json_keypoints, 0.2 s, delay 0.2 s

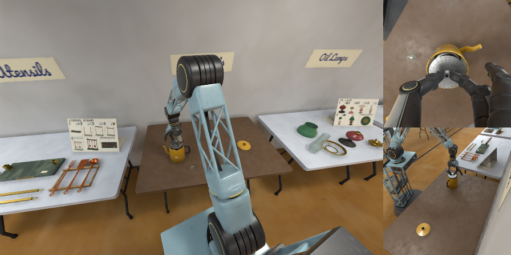R 701 3 184, -2 -1 -100, 91 42 -2, 12, tips 0 -19 176, 30 94 176, 0 16 177, -30 99 175. Camera 18 169 911, 70 -31 -64, -40 -92 0
{"arm": {"points": [703.7, 3.7, 304.4, 686.7, -3.7, 184.7, 715.7, 9.7, 184.0], "thumb": [0.0, -19.2, 175.6], "index": [30.3, 94.4, 176.2], "middle": [0.0, 16.1, 177.4], "ring": [-30.3, 99.4, 174.7]}}

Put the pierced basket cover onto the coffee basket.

{"arm": {"points": [703.9, 5.1, 298.6, 692.3, -0.2, 178.9, 710.4, 8.3, 178.4], "thumb": [0.0, -13.9, 173.9], "index": [30.3, 94.9, 176.7], "middle": [0.0, 8.6, 174.9], "ring": [-30.3, 99.7, 174.6]}}
